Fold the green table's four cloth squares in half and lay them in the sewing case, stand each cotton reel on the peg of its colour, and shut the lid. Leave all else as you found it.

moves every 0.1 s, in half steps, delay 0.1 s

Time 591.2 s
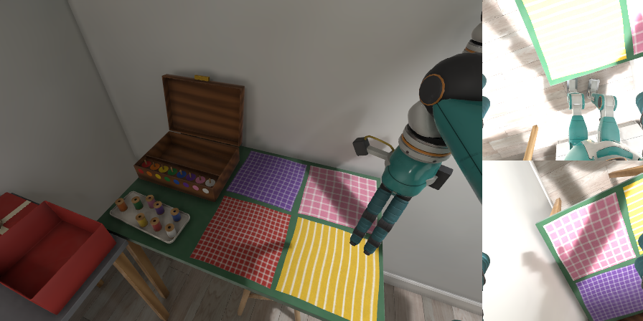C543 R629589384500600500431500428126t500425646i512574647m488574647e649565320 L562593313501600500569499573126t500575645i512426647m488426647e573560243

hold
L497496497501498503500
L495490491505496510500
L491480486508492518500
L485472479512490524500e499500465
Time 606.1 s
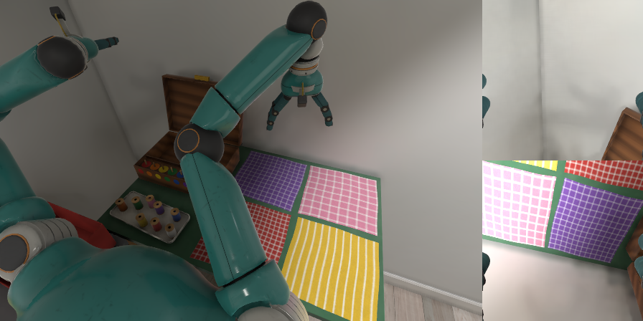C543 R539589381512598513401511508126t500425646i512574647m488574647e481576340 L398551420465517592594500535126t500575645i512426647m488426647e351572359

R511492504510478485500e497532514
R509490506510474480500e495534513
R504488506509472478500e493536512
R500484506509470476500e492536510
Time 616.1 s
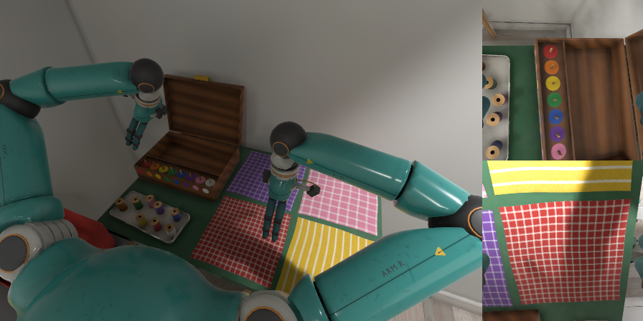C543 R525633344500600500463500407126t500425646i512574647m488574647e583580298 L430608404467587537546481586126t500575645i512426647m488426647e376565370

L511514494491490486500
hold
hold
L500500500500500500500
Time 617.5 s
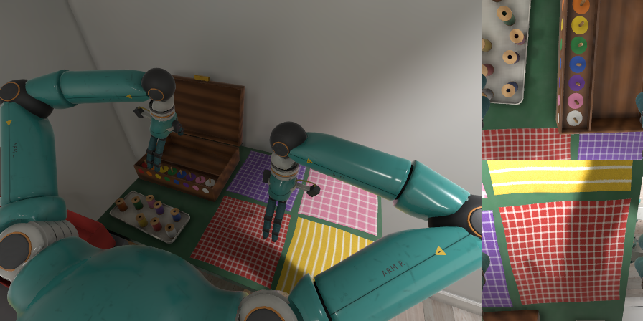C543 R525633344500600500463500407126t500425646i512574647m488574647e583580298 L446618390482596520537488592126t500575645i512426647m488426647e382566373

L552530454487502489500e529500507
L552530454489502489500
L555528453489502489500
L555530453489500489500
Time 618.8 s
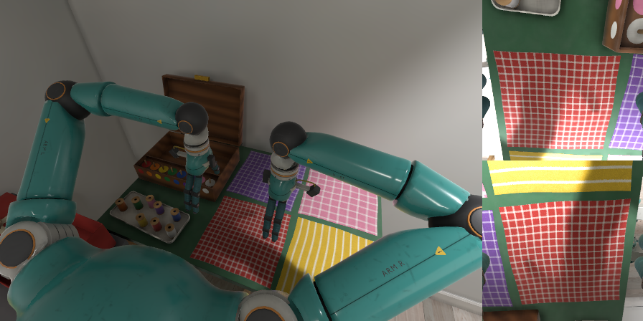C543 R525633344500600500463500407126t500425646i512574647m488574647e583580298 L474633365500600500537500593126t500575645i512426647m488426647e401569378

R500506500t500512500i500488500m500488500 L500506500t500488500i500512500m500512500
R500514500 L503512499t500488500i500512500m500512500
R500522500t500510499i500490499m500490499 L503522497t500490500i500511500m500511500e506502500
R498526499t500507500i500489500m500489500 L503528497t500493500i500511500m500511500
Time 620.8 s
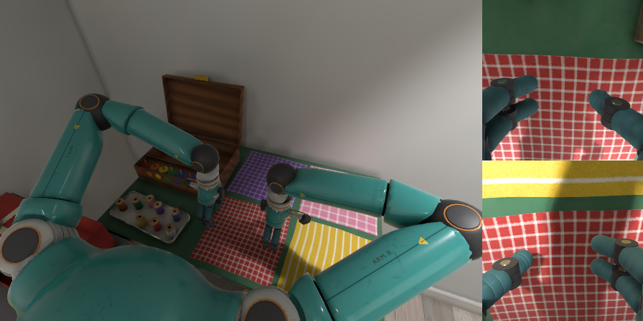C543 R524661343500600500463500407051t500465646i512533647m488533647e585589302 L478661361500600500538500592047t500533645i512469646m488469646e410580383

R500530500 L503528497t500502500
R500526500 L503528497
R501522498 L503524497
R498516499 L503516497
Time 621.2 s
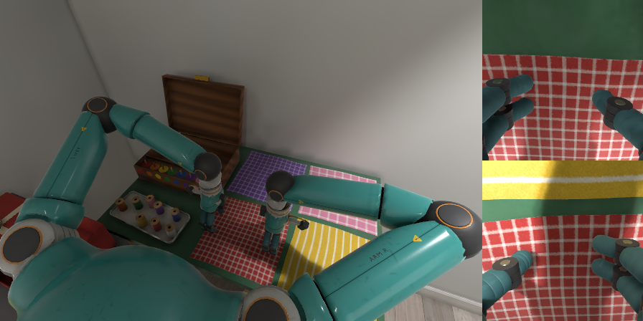C543 R524667343500600500463500407052t500465646i512534647m488534647e585592304 L479668361500600500538500592052t500535646i512466647m488466647e413583384

R498510499 L501508498
hold
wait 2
L500502500
R500502500 L500504500
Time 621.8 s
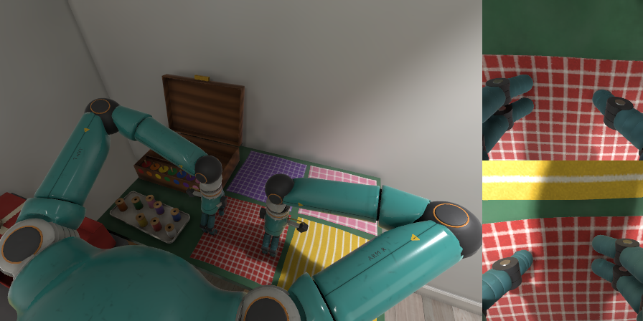C543 R524669343500600500463500407052t500465646i512534647m488534647e585593305 L479669360500600500538500593052t500536646i512466647m488466647e414584384

R500504500 L500506500
R500506500 L500506500
R500506500 L500506500
R500506500 L500506500
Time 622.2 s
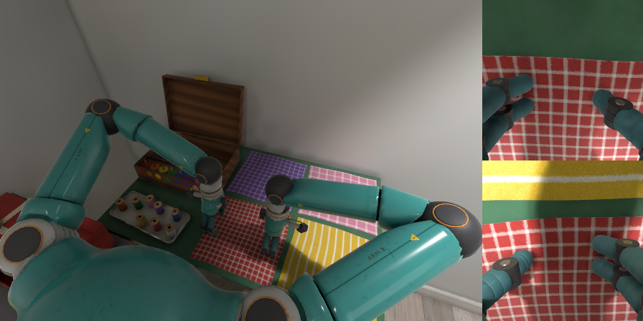C543 R524670343500600500463500407052t500465646i512534647m488534647e585593305 L479670360500600500538500593052t500536646i512466647m488466647e414585384

R500506500 L500506500
R500506500 L500506500
R500506500 L500506500
R500506500 L500506500
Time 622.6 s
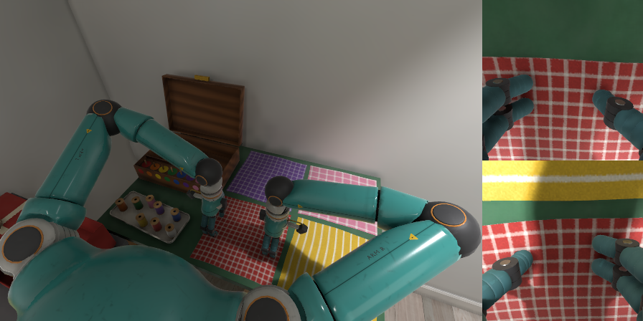C543 R524671343500600500463500407052t500465646i512534647m488534647e585594305 L479671360500600500538500593052t500536646i512466647m488466647e414586385

R500506500 L500504500
R500504500 L500504500
R500504500 L500506500
R500506500 L500506500
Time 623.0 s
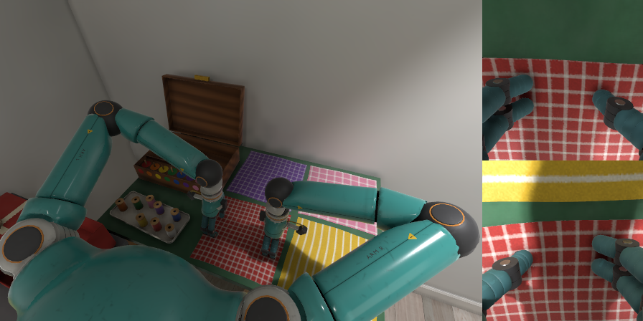C543 R524672343500600500463500407052t500465646i512534647m488534647e585594306 L479672360500600500538500592052t500536646i512466647m488466647e414586385

R500506500i500501500m500501500 L499506502
L499508502
Li500499500m500499500
hold
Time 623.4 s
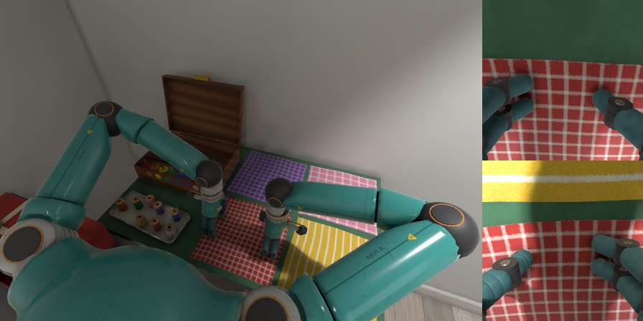C543 R524672343500600500463500407052t500464646i512534646m488533646e585594306 L479673360500600500538500592052t500536646i512466646m488466646e414586385

Rm500502501
Ri500502501 L500506500
Lm500499501
Rt500505500i500496501m500496501 Lt500495500i500504501m500504501
R500506500500502500500m500495500
Rt500506500i500495500 Lt500495500i500505500m500505500
R501506503t500506500i500495500m500495500 L501506503t500495500i500505500m500505500
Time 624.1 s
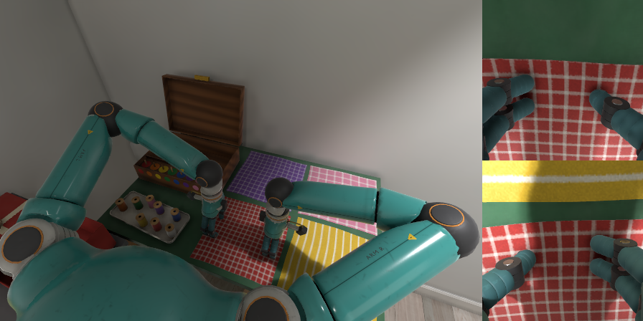C543 R524672343500600499462499407047t500468646i512532647m488532647e585594306 L479673360500600499538501592047t500532646i512467647m488467647e414586385

R501504503t500506500i500495500m500495500 Lt500495500i500505500m500505500
Rt500506500i500495500m500495500 Lt500495500i500505500
Rt500506500i500495500m500495500 L501504503t500495500i500505500m500505500
Rt500506500i500495500m500495500 Lt500495500i500505500m500505500
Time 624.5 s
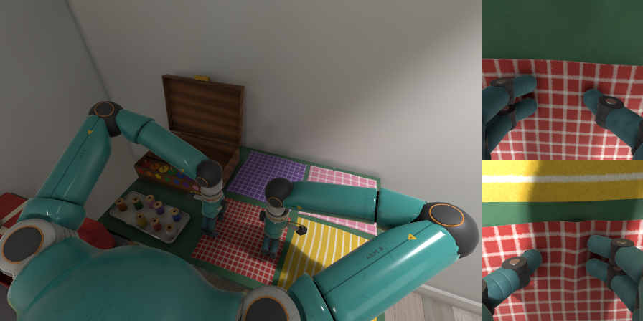C543 R524672343500600500462500408038t500473646i512529647m488528647e585594306 L479673360500600499538501592040t500527646i512470647m488470647e415587385

R501506503t500506500i500495500m500495500 Lt500495500i500505500m500505500
Rt500506500i500494500m500495500 Lt500495500i500505500m500505500
Rt500506500m500495500 L500506504t500495500i500506500m500505500
R502504501t500507500i500494500m500494500 Lt500495500m500505500
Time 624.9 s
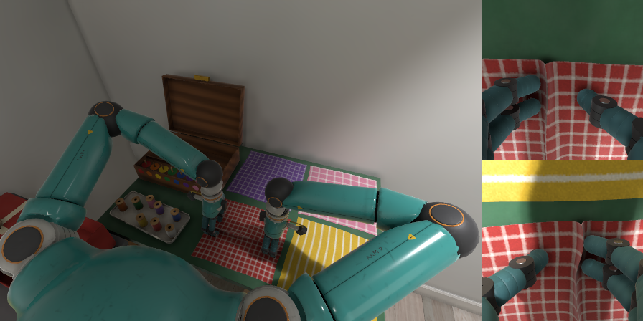C543 R524672343500600500462500408028t500479646i512526647m488524647e585594306 L479673360500600499538501592031t500521646i512473647m488473647e415586385

Rt500507500i500494500m500494500 Lt500494500i500506500m500505500
Rt500507500i500494500m500494500 Lt500494500i500506500m500505500
R502506501t500507499i500494499m500494499 Lt500494500i500506500m500505500
Rt500507499i500494499m500494499 Lt500494500i500506500m500505500
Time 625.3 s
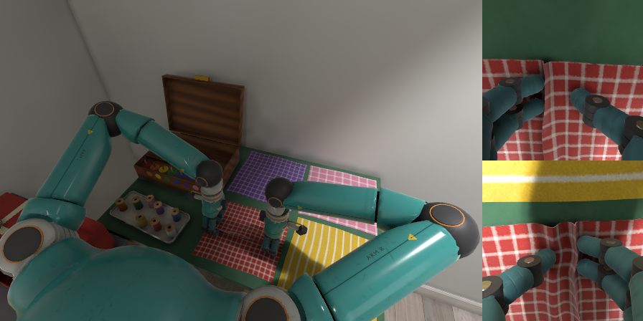C543 R524672343500600500462500408017t500486647i512520647m488520647e585594306 L479672360500600499538501592021t500515646i512476647m488476647e415586385

Rt500507499i500494499m500493499 L499504502t500494500i500506500m500506500
Rt500507499i500495500 Lt500494500i500501500
Rt500501499i500496500m500495500 Lt500494500m500506500
Ri500496500m500495500 L500506504t500494500m500506500
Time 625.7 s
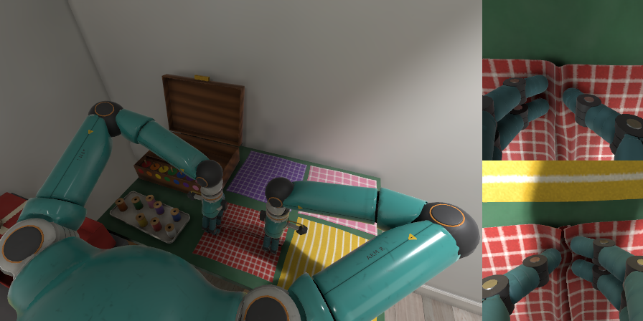C543 R524672343500600500462500408007t500490646i512515647m488515647e585594306 L479672360500600499538501593011t500508646i512479647m488481647e415586385

Ri500495500m500494500 Lt500494500m500506500
R500504500i500495500m500494500 Lt500494497i500506498m500506498
Rt500501500i500495500m500499500 Lt500485491i500515495m500514495
R501506503i500494500 Lt500478485i500522492m500521491
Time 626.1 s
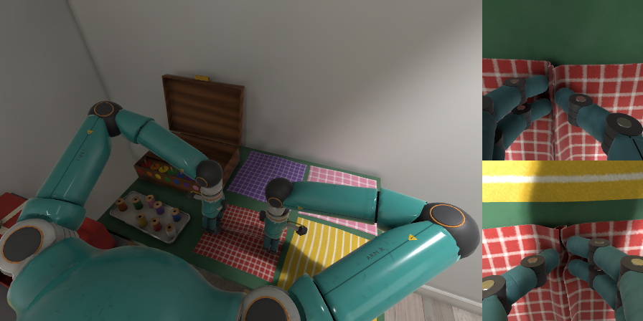C543 R524672343500600500462500408006t500489646i512511647m488512647e585594305 L479673360500600500538500592001t500501645i512481646m488484646e414586385

Ri500493499m500500499 Lt500478485i500520492m500521491
Rt500505498i500494498m500494498
Rt500516493i500487494m500486495 L499504502
R503504503t500524486i500481490m500479490 L499506502t500480486i500517493
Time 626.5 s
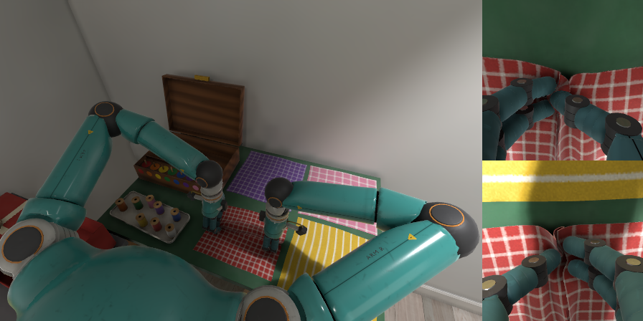C543 R524672343500600500462500408001t500491645i512508647m488511647e585594306 L479673360500600500538500592000t500498643i512487645m488486645e415587385

Rt500523486i500480490m500479490
R501504503i500480490
R502506501
hold
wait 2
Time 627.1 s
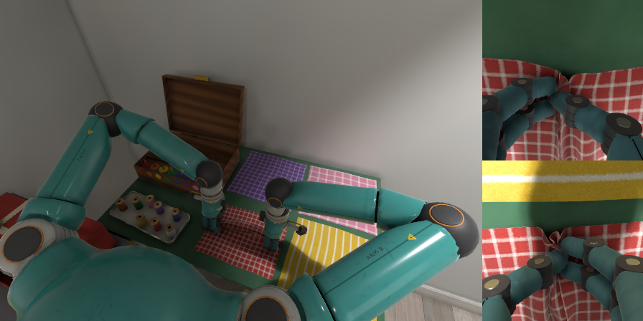C543 R524672343500600500462500408000t500495643i512507646m488504644e585594306 L479673360500600500538500592000t500498643i512487645m488486645e414587385

hold
hold
hold
hold
R502506501
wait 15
R502498501 L499500502
R502490501 L499492502
R502478501 L499478502
R500470500 L500468500
R500466500 L500466500
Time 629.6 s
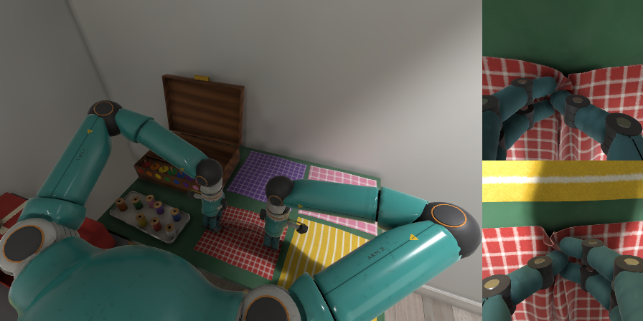C543 R524670343500600500462500408000t500496643i512506646m488503644e585593305 L479671361500600500538500593000t500498643i512487645m488486645e414586385

R500466500 L500466500
R500466500 L500466500
R500466500500498500500 L500466500
R501466498 L502464501
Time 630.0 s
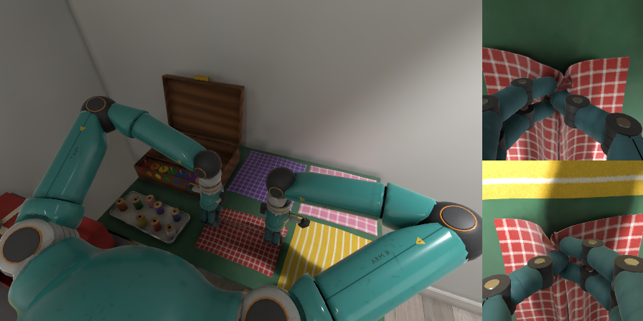C543 R524661343500600500462500408000t500496643i512506646m488503644e585590303 L479662360500600500538500593000t500498643i512487645m488486645e412581383

R501466498 L500466500
R500466500 L500468500
R500468500e496482494 L500466500
R500466500 L500466500
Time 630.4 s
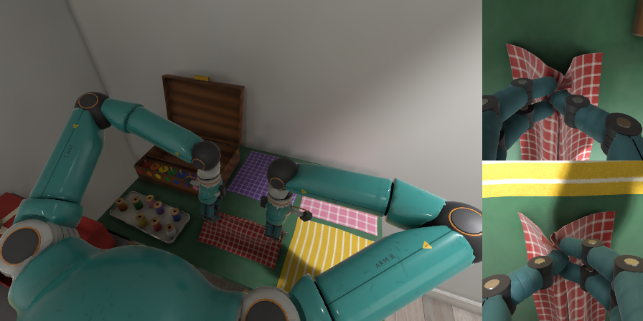C543 R524655343500600500463500407000t500496643i512506646m488503644e585588301 L479656361500600500538500592000t500498643i512487645m488486645e410579382

R500466500 L500466500499498502500
R500468500 L499466502
R501468498 L500466500e495478490
R501466498 L500468500
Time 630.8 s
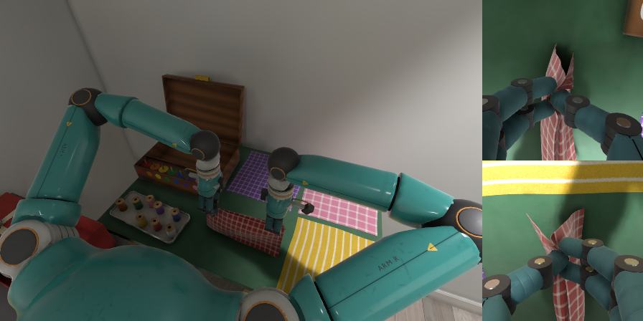C543 R524648343500600500463500407000t500496643i512506646m488503644e585585300 L479648361499600500537500593000t500498643i512487645m488486645e409575381

R500466500 L502466501
R500466500 L500466500
R500468500 L499468502
R500474500 L500474500
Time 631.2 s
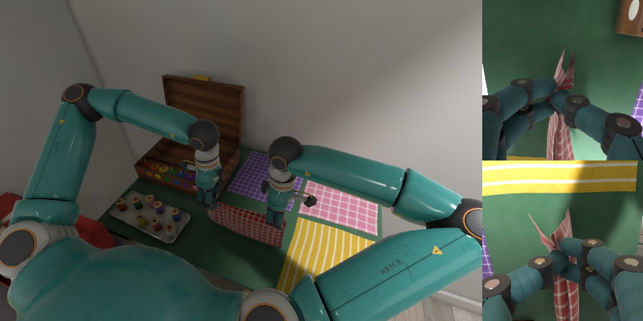C543 R524639343500600500463500407000t500496643i512506646m488503644e584582298 L479640361499600500537500593000t500498643i512487645m488486645e408571379

R500480500 L500480500
L500490500
hold
hold
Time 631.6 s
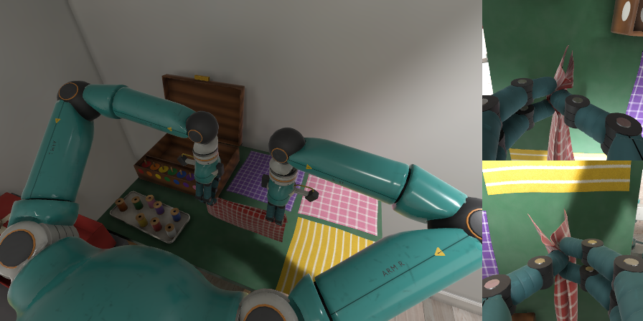C543 R524636343500600500463500407000t500496643i512506646m488503644e584581298 L479636361499600500537500593000t500498643i512487645m488486645e408570378

hold
hold
hold
hold
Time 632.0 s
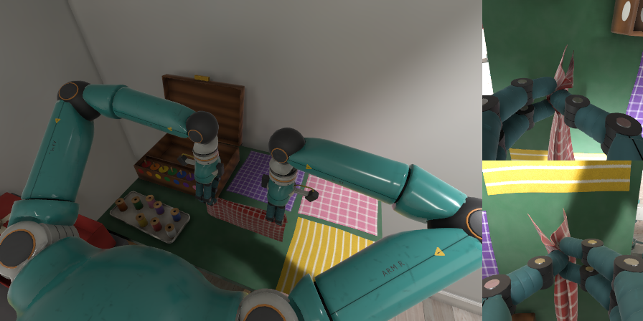C543 R524636343500600500463500407000t500496643i512506646m488503644e584581298 L479637361499600500537500593000t500498643i512487645m488486645e408570378

hold
hold
hold
hold
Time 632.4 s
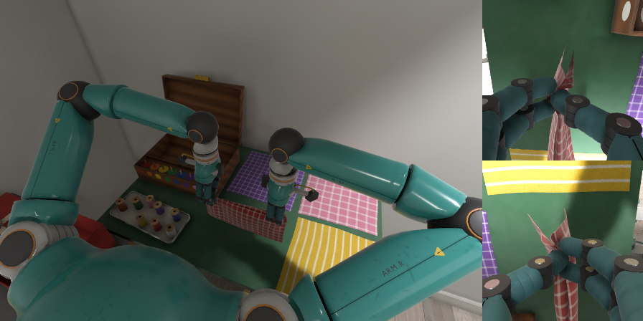C543 R524636343500600500463500407000t500496643i512506646m488503644e584581298 L479637361499600500537500593000t500498643i512487645m488486645e408570378

hold
hold
R494492504 L492492503
R484484507 L484484507
R474474511 L474474511
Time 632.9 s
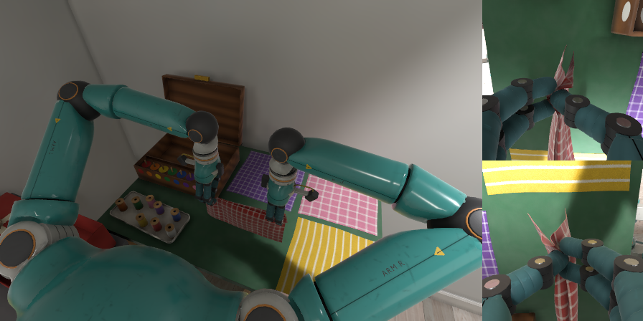C543 R524635343500600500463500407000t500496643i512506646m488503644e584581299 L479636361499600500537500593000t500498643i512487645m488486645e407570378

R469468514 L469468514
R466466515 L466464515
R466466515e471474530 L466464515500502500500
R464468516 L466464517
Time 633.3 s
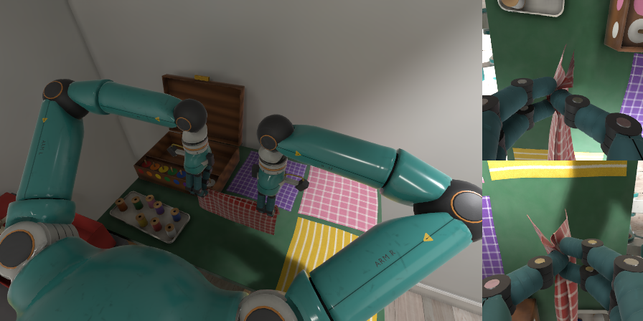C543 R517628346500600500463500407000t500496643i512506646m488503644e578576307 L472629364500600500537500593000t500498643i512487645m488486645e398568377

R463472518 L464468516502500501500
R462480521503500499500 L462478521503500499500
R460490525 L460490525505500498500
R457496526505500498500 L457496528e454502491
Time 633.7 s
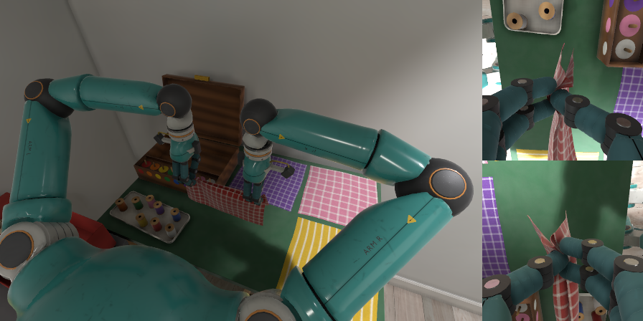C543 R510623350500600501463501407000t500496643i512506646m488503644e573573312 L465623368500600501538499593000t500498643i512487645m488487645e391567376

R457496526505500498500 L457496526504500500500
R457494526505500498500 L457494526505500498500
R457496526505500498500 L457494528505500498500
R457496526504500500500 L457494528504500500500
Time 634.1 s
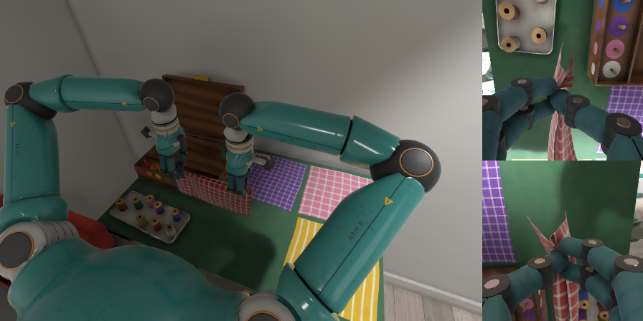C543 R499622357502600504463505407000t500496643i512506646m488503644e563570322 L455622375502600505538495592000t500498643i512487645m488486645e378569374

R457496526504500500500e462486526 L457494526504500500500
R466496521504500500500 L466496521504500500500
R475498514504500500500 L474498516
R488498508 L488500508
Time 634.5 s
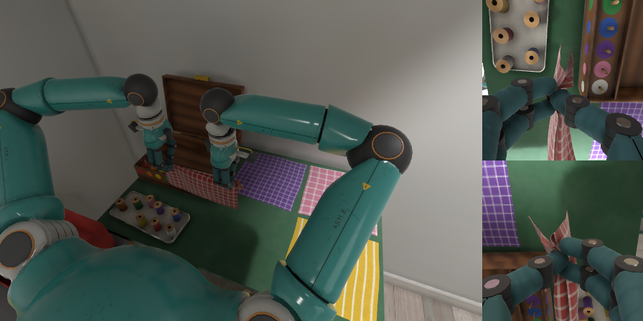C543 R492621361503600507463508408000t500496643i512506646m488503644e557568326 L447621380503600508538492592000t500498643i512487645m488486645e372571372

hold
hold
hold
L500500500501500498500
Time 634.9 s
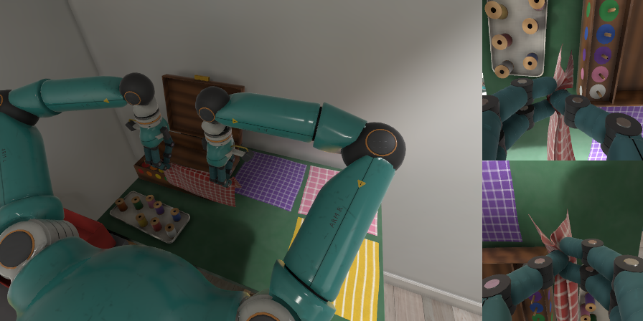C543 R490621363503600508463509408000t500496643i512506646m488503644e556568327 L445621381503600508538492592000t500498643i512487645m488486645e370571372

hold
hold
hold
B502500501
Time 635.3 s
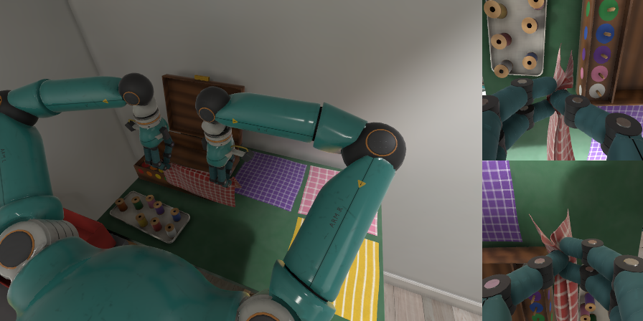C543 R490621362503600508463509408000t500496643i512506646m488503644e556568327 L445621381503600508538491592000t500498643i512487645m488486645e370571372

B512500508
B526500516
R502504507498500499500 B536500522
B534500521
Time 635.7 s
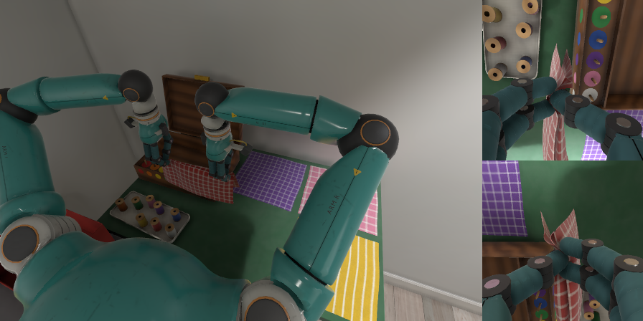C543 R489621373503600508466509406000t500496643i512506646m488503644e556568340 L444621389503600509534491594000t500498643i512487645m488486645e368571377

B522500513
hold
hold
hold
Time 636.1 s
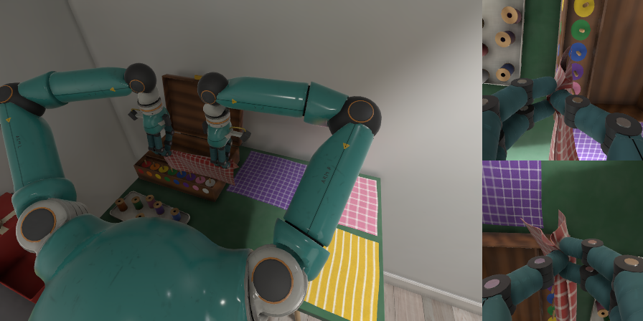C543 R489621380503600508469508405000t500496643i512506646m488503644e556568349 L443621395503600508532491594000t500498643i512487645m488487645e368571381

hold
hold
hold
hold
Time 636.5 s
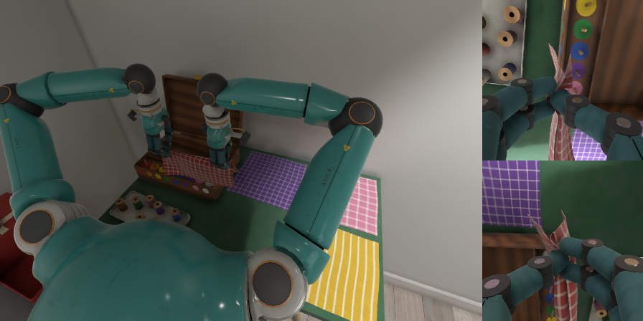C543 R489621379503600508469508405000t500496643i512506646m488503644e556568348 L443621394503600509532491594000t500498643i512487645m488487645e367571381

hold
L500500500
hold
L500500500
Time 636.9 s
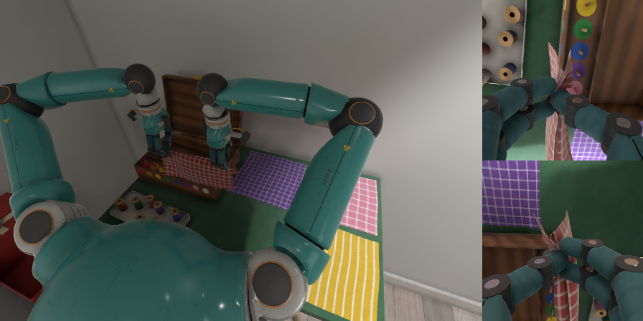C543 R489621379503600508469508405000t500496643i512506646m488503644e556568348 L443621394503600509532491594000t500498643i512487645m488487645e368571381

hold
hold
hold
hold
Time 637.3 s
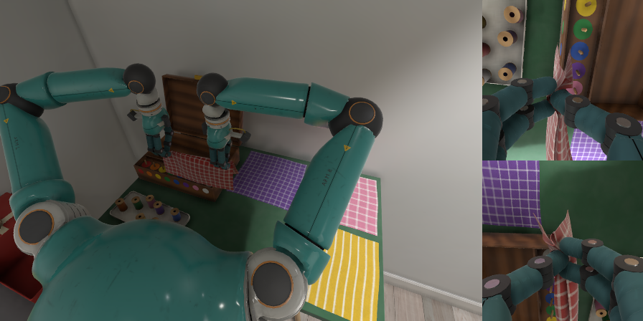C543 R489621379503600508469508405000t500496643i512506646m488503644e556568348 L443621394503600509532491594000t500498643i512487645m488487645e368571381

hold
hold
hold
hold
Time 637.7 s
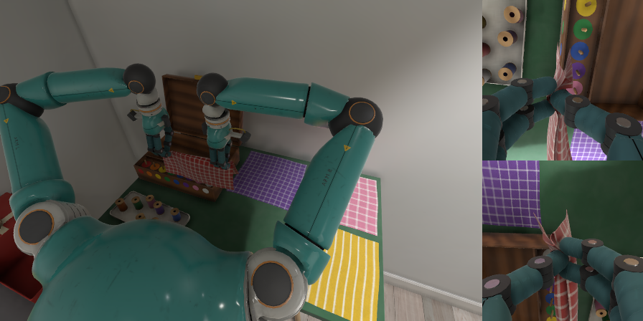C543 R489621379503600508469508405000t500496643i512506646m488503644e556568348 L443621394503600509532491594000t500498643i512487645m488487645e368571381

hold
hold
hold
hold
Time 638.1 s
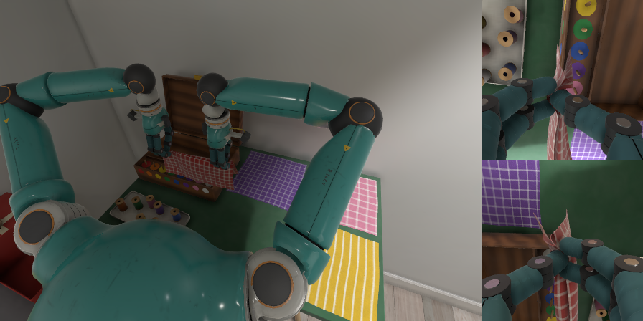C543 R489621379503600508469508405000t500496643i512506646m488503644e556568348 L443621394503600509532491594000t500498643i512487645m488487645e368571381

R495500507 L494500509
R487500516503500499500 L489500517503500499500
R479500526503502499500 L481500527503502499500
R474500533504502500500 L478500534503502499500
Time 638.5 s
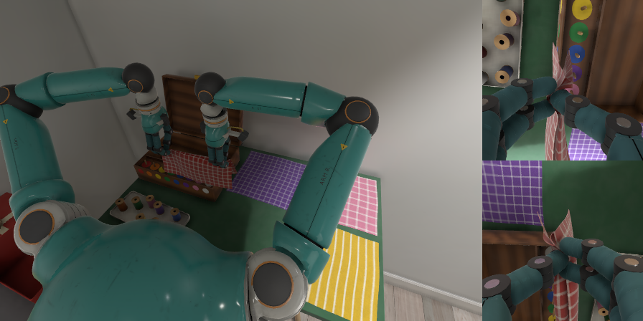C543 R487621381503600509468509406000t500496643i512506646m488503644e555568349 L441621397503599510532490594000t500498643i512487645m488487645e367572381

R475500535504502500500 L477500538503502499500
R475500535505502498500 L476500540504502500500
R473500537505502498500 L475500537504502500500
R473500537504502500500 L475498537505502498500
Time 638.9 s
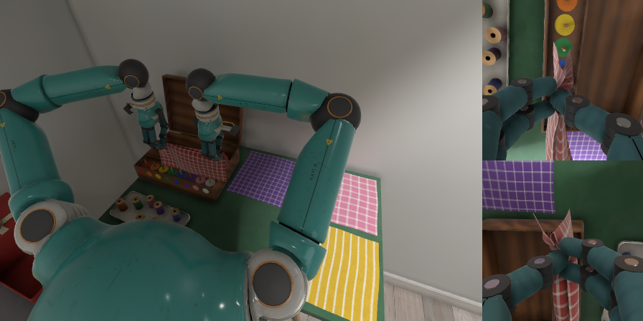C543 R481621389505599512467513406000t500496643i512506646m488503644e548568353 L436621405504599512534487593000t500498643i512487645m488487645e363574380

R474500535504502500500 L475500537505502498500
R474500535504502500500 L477500538504502500500
R474500535505504498500 L477500538504502500500
R475500537 L476500540
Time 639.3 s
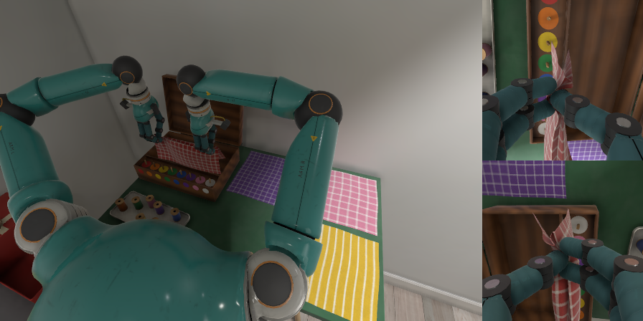C543 R475621398506599515465516408000t500496643i512506646m488503644e539569358 L430621415506599515535484592000t500498643i512487645m488487645e359577379

R473500537504502500500 L477500538503502497500
R474500535504502500500 L477500538505502498500
R474500535505502498500 L477498538504502500500
R475500535505502498500 L477500538504502500500e495500496
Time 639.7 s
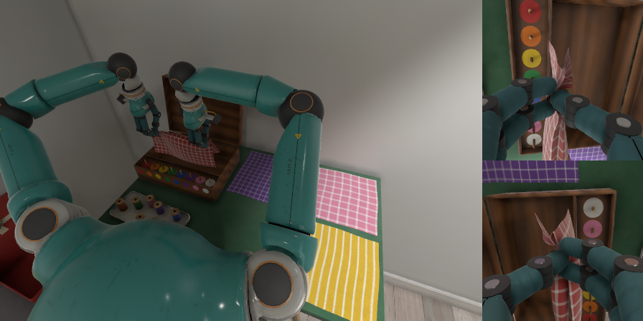C543 R470621405507598517464518409000t500496643i512506646m488503644e533569360 L426621422507598518536481591000t500498643i512487645m488487645e357579378

R485502537504502500500 L485502539
R500504539504500500500 L495502539505502498500
R512506541504500500500 L508504540
R516506543504500500500 L516504543503500499500
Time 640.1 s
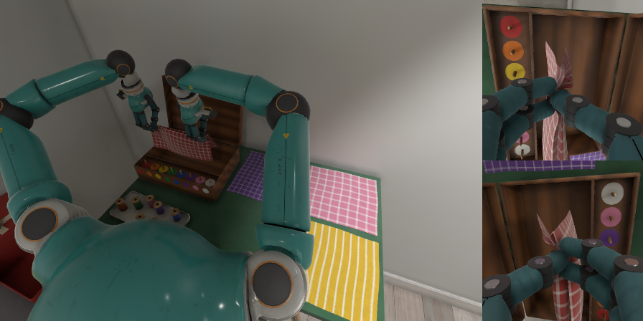C543 R468621413508598520463521409000t500496643i512506646m488503644e526571362 L423621431508598520537478590000t500498643i512487645m488487645e357579378

R516504541504500500500 L518506541504500500500
R514504540503500499500 L516506541505500498500
R514506540503500499500 L516506541
R516508541505500498500 L516506541503500499500
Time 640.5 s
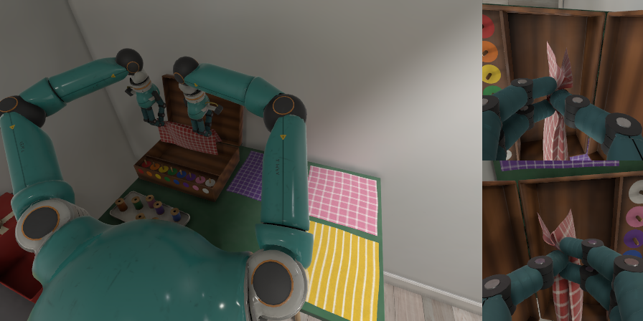C543 R472623423509597522463524410000t500496643i512506646m488503644e525574364 L427623441509597522537476590000t500498643i512487645m488487645e364580383

R515516534 L516512536504500500500
R509524525 L512522529
R505534519 L509532521
R505540515 L506540517e506508507
